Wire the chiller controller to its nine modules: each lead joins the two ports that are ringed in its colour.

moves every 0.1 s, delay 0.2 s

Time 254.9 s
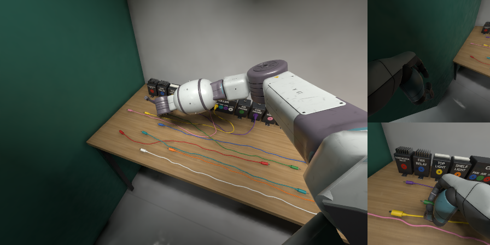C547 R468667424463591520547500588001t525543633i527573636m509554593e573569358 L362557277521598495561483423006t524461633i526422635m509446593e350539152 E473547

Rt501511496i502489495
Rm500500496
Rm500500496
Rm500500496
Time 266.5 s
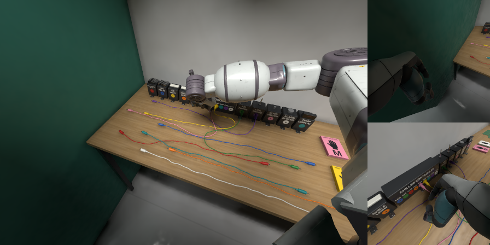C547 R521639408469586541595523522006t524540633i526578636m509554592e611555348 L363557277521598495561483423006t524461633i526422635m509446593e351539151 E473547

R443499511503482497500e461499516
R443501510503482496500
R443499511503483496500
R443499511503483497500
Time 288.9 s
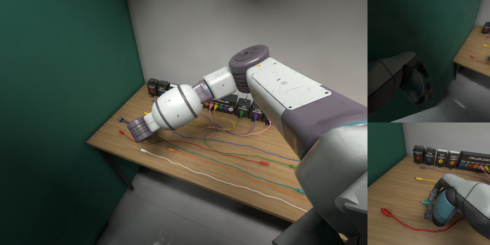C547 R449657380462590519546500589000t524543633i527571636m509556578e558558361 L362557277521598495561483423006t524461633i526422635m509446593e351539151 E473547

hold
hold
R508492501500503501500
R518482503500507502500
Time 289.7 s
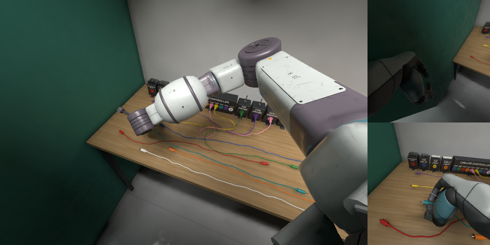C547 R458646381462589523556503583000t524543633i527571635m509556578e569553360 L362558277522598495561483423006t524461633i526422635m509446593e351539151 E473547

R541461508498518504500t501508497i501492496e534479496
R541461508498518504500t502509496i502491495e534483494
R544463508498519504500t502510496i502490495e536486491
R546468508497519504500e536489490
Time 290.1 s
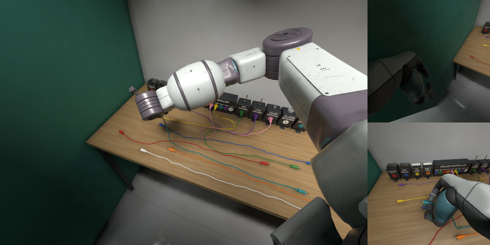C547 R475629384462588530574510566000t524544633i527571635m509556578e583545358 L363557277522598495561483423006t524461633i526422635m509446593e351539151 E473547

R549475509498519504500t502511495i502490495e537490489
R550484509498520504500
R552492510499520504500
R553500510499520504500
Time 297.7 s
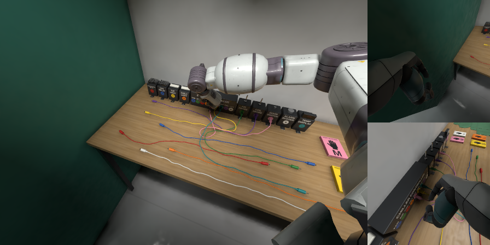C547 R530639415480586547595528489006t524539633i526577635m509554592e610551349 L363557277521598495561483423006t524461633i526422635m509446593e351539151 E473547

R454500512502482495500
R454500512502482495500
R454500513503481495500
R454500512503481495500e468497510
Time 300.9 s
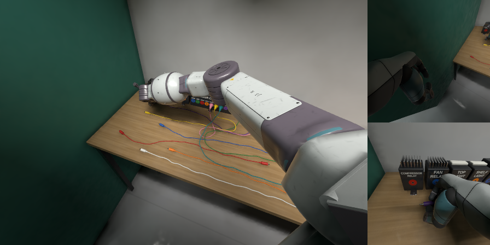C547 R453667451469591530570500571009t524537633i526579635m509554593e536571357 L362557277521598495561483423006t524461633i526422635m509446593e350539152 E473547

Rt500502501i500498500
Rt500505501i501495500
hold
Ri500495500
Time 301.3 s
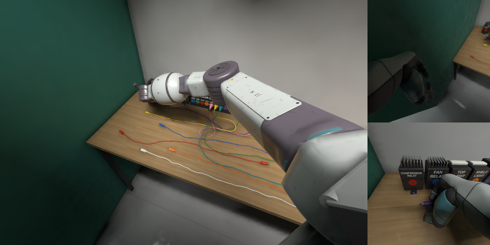C547 R453667451470591530570500571008t525538633i526578635m509554593e537570357 L362558277521598495561483423006t524461633i526422635m509446593e350539152 E473547

Rt499502500i500495500
Rt499498500i499500500
Rt500504498i501496498m500500498
Rt500510495i502491494m500500496
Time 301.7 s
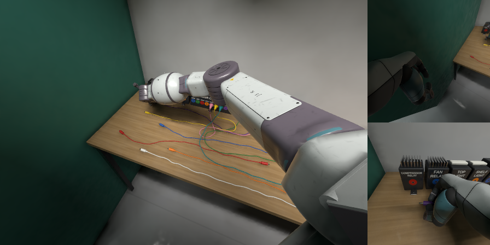C547 R453667451469591530570500571002t525541633i527572635m509554593e537570357 L362558277521598495561483423006t524461633i526422635m509446593e351539152 E473547

Rt501514493i503487492
Rt501513494i502489494m500500496
Rt501514494i502488495m500500496
Rm500500496
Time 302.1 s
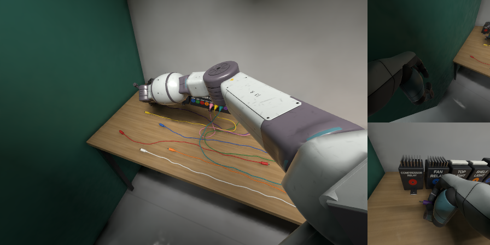C547 R453667451470591529570500571000t526543632i528570633m509554589e537571357 L362558277521598495561483423006t524461633i526422635m509446593e351539151 E473547

Rt500514494i502487494m500500496
Rt500515494m500500496
R500502500
R500498498t501515493m500500496
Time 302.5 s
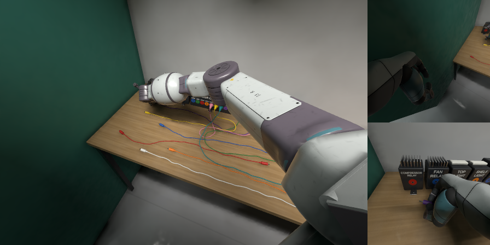C547 R453667451470591530570500571000t525543632i527570634m509554584e537571357 L362558277521598495561483423006t524461633i526422635m509446593e350539151 E473547

R499493496
R497484493t501513494i503488494m500501498
R495477490t500509496i501492496m500501498
R495472488t500506497i501494498m500502498e507479506
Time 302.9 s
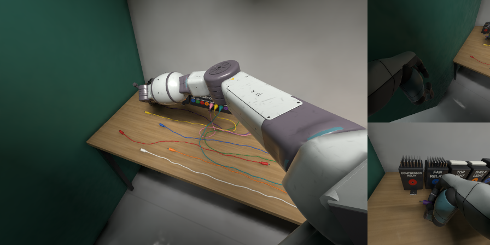C547 R453665449470591530570500571000t525544633i527570634m509554580e539568357 L362558277521598495561483423006t524461633i526422635m509446593e351539151 E473547

R496473487i500494497m500501499
R497482492
R498493497t501509496i502492496
Rt501508496
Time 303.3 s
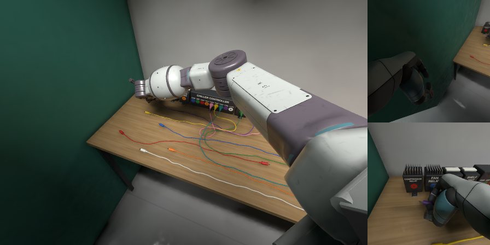C547 R452654444470590530570500571000t525543633i527571635m509556578e542561359 L363557277522598495561483423006t524461633i526422635m509446593e351539151 E473547

Rt501506497i501494498
hold
R501498499500501500500
R507492496500503501500i501494497
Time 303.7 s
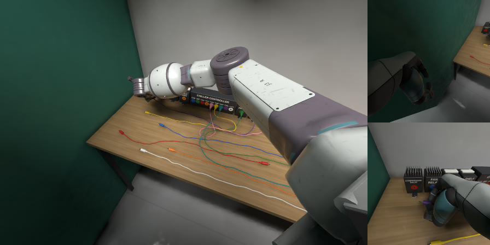C547 R451654444470591530570500571000t525543633i528571635m509556578e542561359 L363557277521598495561483423006t524461633i526422635m509446593e351539151 E473547

R515484493500505502500
R526473489499508503500
R533465485498510503500t500508496i501493496
R536460483498512503500t501510495i502491495
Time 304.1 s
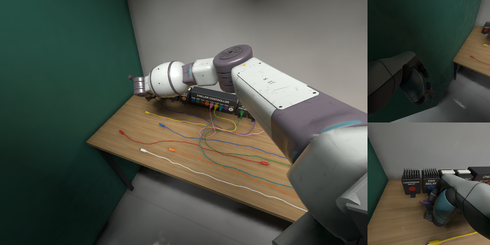C547 R455649442470590531574501568000t525543633i527571635m509556578e549557360 L363557277522598495561483423006t524461633i526422635m509446593e351539151 E473547

R536461482498512503500t501511494i502490494
R535461483498512504500t501513494i502489494
R536461483498512504500t501514493i502487493
R537462483498512503500t502515492
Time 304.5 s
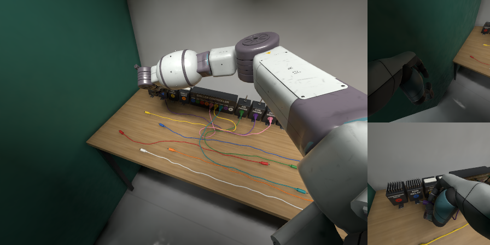C547 R469634435470589535583506555000t525543633i528570635m509556578e565548361 L362557277522598495561483423006t524461633i526422635m509446593e350539151 E473547

R538463483498512503500t502516492i503485493e535480495
R540466481498513503500e537482493
R543469480498513504500e538486492
R546477479498514504500e540491490
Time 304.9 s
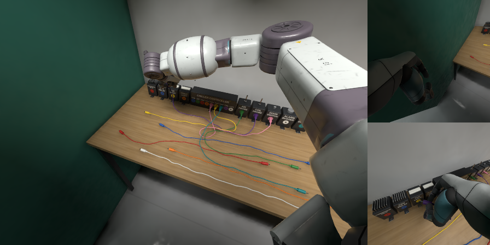C547 R485618428471588539591512540000t525543633i528570635m509556578e580541359 L362557277522598495561483422006t524461633i526422635m509446593e351539151 E473547

R548483479499514504500
R550492478500514504500
R551502477500514504500
R550512477500514504500
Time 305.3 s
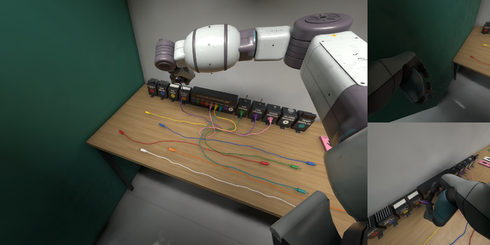C547 R503609420474586543596518522000t525544633i530570636m509556578e598538354 L362557277522598495561483422006t524461633i526422635m509446593e351539151 E473547

R548519479500513503500
R545527480500512503500e532509484
R542531481500510503500t502514493i499486492
R540535482501509503500t502510495i499490494
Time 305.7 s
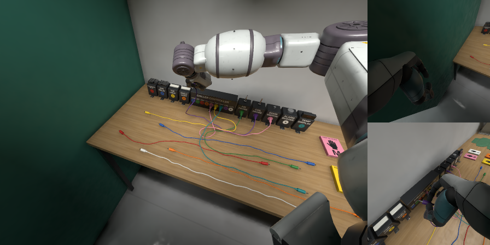C547 R523614411478584549597523504000t525544633i530570636m509556578e613542347 L362557277522598495561483423006t524461633i526422635m509446593e350539151 E473547

R540537482501509502500t502508497i500493496
R539537483501509502500t502507497
R538537484501509502500i501494496
R538538484500509502500
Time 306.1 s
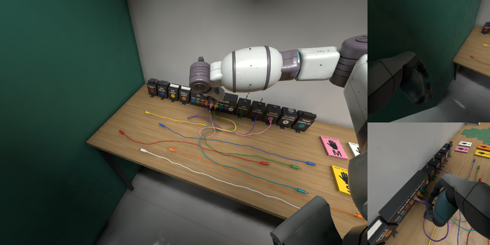C547 R540628403481582553596528492000t525543633i527570636m509556578e625547340 L363557277522598495561483423006t524461633i526422635m509446593e351539151 E473547

R536538486500510503500e519508485
R533538494499511504500e513506489
R527538504497511505500
R520536515494511506500t501509496i502492496
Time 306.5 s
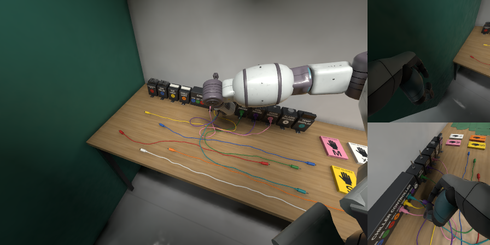C547 R556644398485581556593531479000t525543633i527570636m509556578e632551334 L363557277522598495561483423006t524461633i526422635m509446593e351539151 E473547

R514531523492511507500t501511495i502490495
R509518523493509506500t501512495i502489494
R506506518495506504500t501514493i503486492
R504499511t501515492i503484491
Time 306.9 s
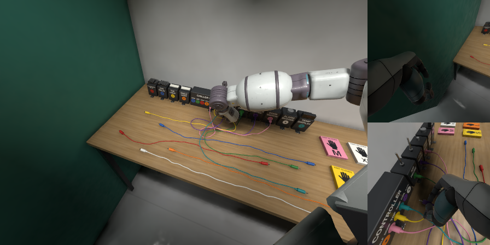C547 R563658404487584552585537462000t525544633i527570636m509556578e631555335 L362557277521598495561483423006t524461633i526422635m509446593e351539151 E473547

R503499507t501514493i502485492
Rt501511495i498489494
R501500502t500507497i497492496
hold
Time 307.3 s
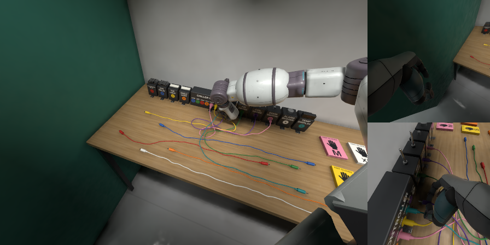C547 R565658409486586550583538458000t525544633i531570636m509556578e630555336 L362557277521598495561483423006t524461633i526422635m509446593e351539151 E473547

hold
R500500500i502492495
hold
hold
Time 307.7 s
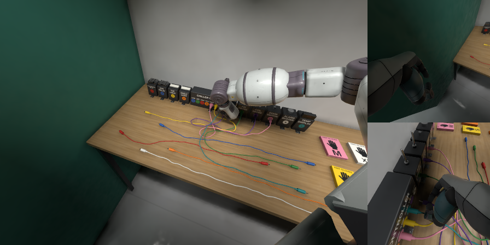C547 R565658409486586550583538458000t524544634i527570636m509556578e630555336 L362558277521598495561483423006t524461633i526422635m509446593e351539151 E473547

hold
hold
R503499506498495500500
R506499512496491501500
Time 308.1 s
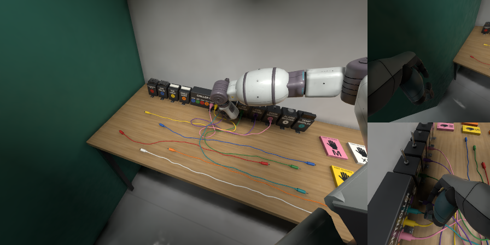C547 R565658409486586550583538458000t524544634i528570636m509556578e630555336 L362558277521598495561483423006t524461633i526422635m509446593e351539151 E473547

R507499513497492501500
R505500510
R503500507
R502499506
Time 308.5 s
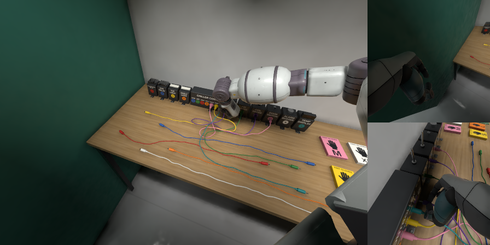C547 R567658413481587545586537464000t524544634i528570636m509556578e631554335 L362557277521598495561483423006t524461633i526422635m509446593e350539151 E473547

hold
Rt499508496
Ri501491495
hold
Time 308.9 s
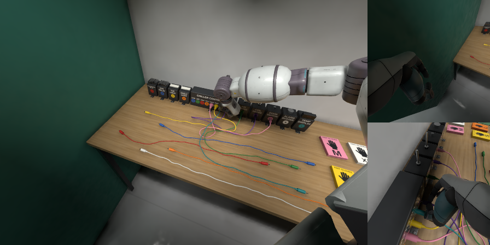C547 R567658415481587545586537464000t524544633i528570636m509556578e631554335 L362558277521598495561483423006t524461633i526422635m509446593e351539151 E473547

hold
R500500501
Rt501511495i503488493m500500501
R501500503t501514493i503485491
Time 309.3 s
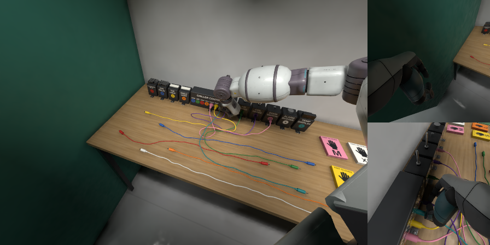C547 R567658415481587545586537464000t523544633i527570636m509556578e631554335 L362557277521598495561483423006t524461633i526422635m509446593e351539151 E473547

R502500504t501517491i503483489
R501500504t502519489i503480487
Rt503522488i504478485
Rt504524486i503476483
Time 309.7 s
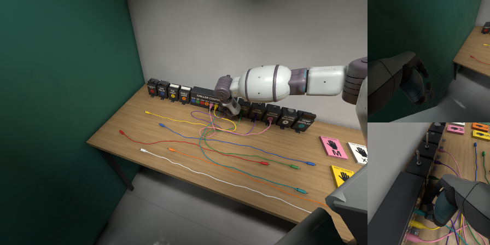C547 R568658415481587545586537464000t522544633i528570636m509556579e631554336 L362557277521598495561483423006t524461633i526422635m509446593e351539151 E473547

Rt505526485i504474481
hold
hold
R500501501i505473480
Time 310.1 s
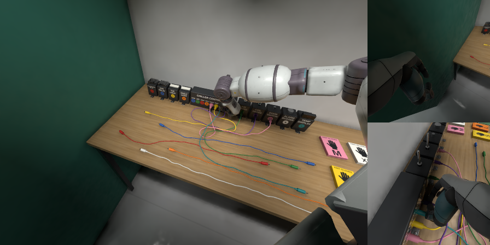C547 R568658416481587545586537464000t522545633i528571636m509556579e631554336 L362557277521598495561483423006t524461633i526422635m509446593e351539151 E473547

R499501497t505523486i505475482
R497501493t504522488i504477484
R496501490t504520489i504478485m500500499
R496500491t503516491i503482488m500500498
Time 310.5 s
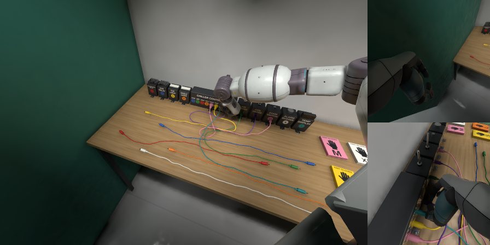C547 R568658415481587545586537465000t522545633i527571636m509556579e631554335 L362558277521598495561483423006t524461633i526422635m509446593e351539151 E473547

R498499494t502512494i502485491m500501497e501495500
Rt502508496i501489494e501496500
R500500500m500501500
Rt502508496m500499501
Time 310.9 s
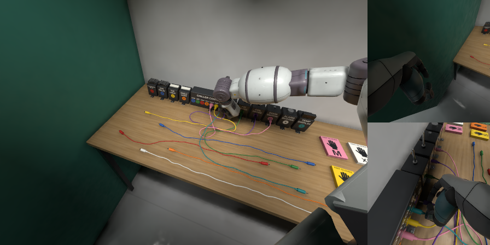C547 R566658412481587545586537465000t522544633i527570636m509557576e631553335 L362557277521598495561483423006t524461633i526422635m509446593e351539151 E473547

Rm500499502
hold
hold
R498500496
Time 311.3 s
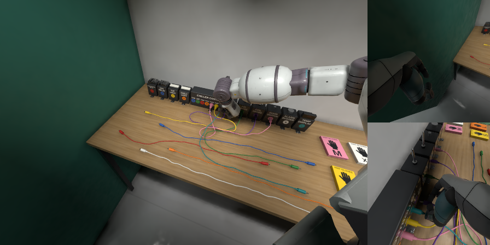C547 R566658412481587545586537464000t522544633i527570636m509556578e631553335 L363557277521598495561483423006t524461633i526422635m509446593e351539151 E473547

R496499490
R493493481
R491485474
R492472469
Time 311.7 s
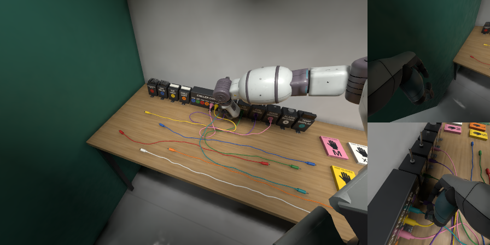C547 R565657408481587545586537464000t522544633i527570636m509556578e632553334 L363557277521598495561483423006t524461633i526422635m509446593e351539151 E473547

R497465466500499498500t501510496i502488493
R513471464500496495500t502512494i503486491
R530485464499492492500t502514493i503485490
R543498465499491490500t502516492i503483489
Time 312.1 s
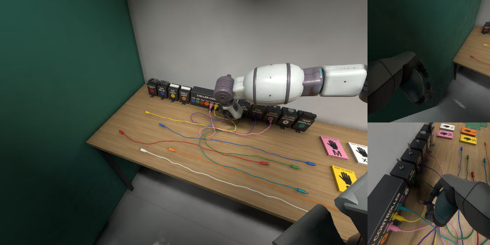C547 R565645394483587545588534467000t522544633i528570636m509556578e640550328 L363557277522598495561483423006t524461633i526422635m509446593e351539151 E473547

R548504468500490490500t503518491i500483489
R549506469500490489500t503519490i500482488
R548505469500490489500i504481487
R547505468500491489500
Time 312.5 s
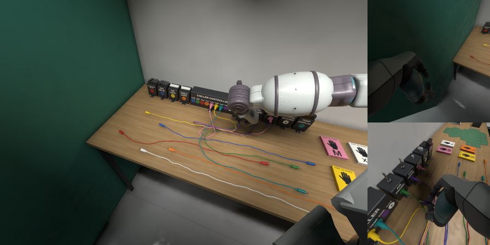C547 R586646379490590543596519481000t521544633i527570636m509556578e652549314 L363557277522598495561483423006t524461633i526422635m509446593e350539151 E473547

R547506469501491489500
R546510471501491490500
R542515475500492491500
R530525485500494493500
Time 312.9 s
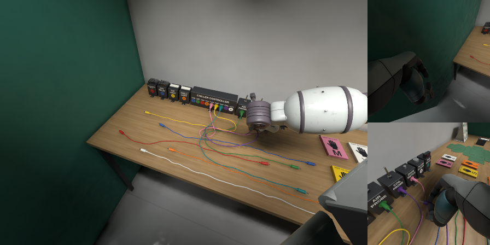C547 R603648368497590542599507493000t521544633i527570636m509556578e663546298 L363557277522598495561483423006t524461633i526422635m509446593e351539151 E473547

R517534496500496496500
R506536504
R502531506500500499500
R500521504
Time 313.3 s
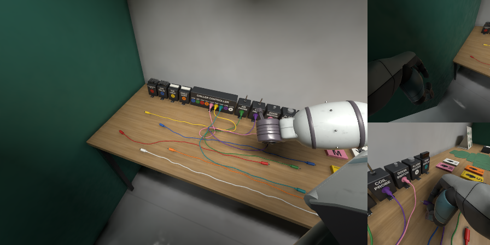C547 R612660365500591542600501499000t521544633i527570636m509556578e663547297 L363557277521598495561483423006t524461633i526422635m509446593e351539151 E473547

R500511501
R500504499t503515493i504483489
Rt502511496i503487492m500500499
Rt501510496
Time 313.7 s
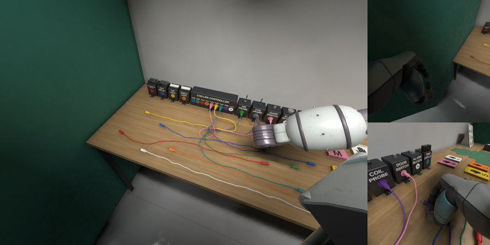C547 R612666366500590543600500499000t522544633i527570636m509556578e661549301 L363557277521598495561483423006t524461633i526422635m509446593e351539151 E473547

Rt501512495i503486491m500501500
Rt502514493i502485490m500500501
Rt501511495i501488493
Rt500504499i500496498m500499500
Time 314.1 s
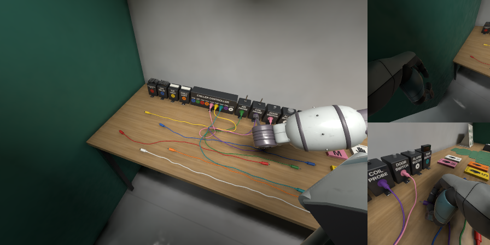C547 R612666366500591543600500499000t522544633i529570636m509556578e661549301 L363557277521598495561483423006t524461633i526422635m509446593e351539151 E473547

Rt500499500i499500500m500500499
Ri501501500
Rt501499500
Rt500499500i500502500
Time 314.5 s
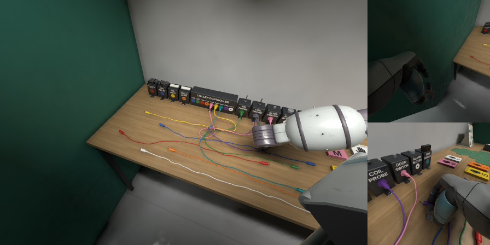C547 R612666366500590543600500499000t522542633i528571636m509556577e661549301 L363557277521598495561483423006t524461633i526422635m509446593e351539151 E473547

Rt500496500i500503500
Rt500494500i499508500m500499504
Rt501495500i498507499m500499507
Rt502498500i499503499m500499507
